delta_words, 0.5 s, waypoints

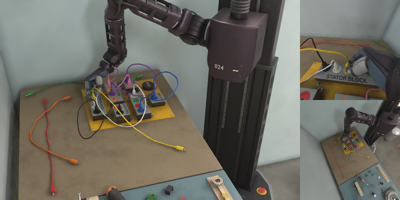R -227 782 1227, 4 77 -63, -100 1 -5, 0, tips 13 32 104, 14 49 106, 6 37 53, -8 36 47, -19 35 43. Base. Camera 829, -1 55 84, 100 1 0

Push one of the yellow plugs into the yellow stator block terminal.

R left 1 down 4 away 1 ccw 13t503531482i506467480r500500500l500500500 B500500500
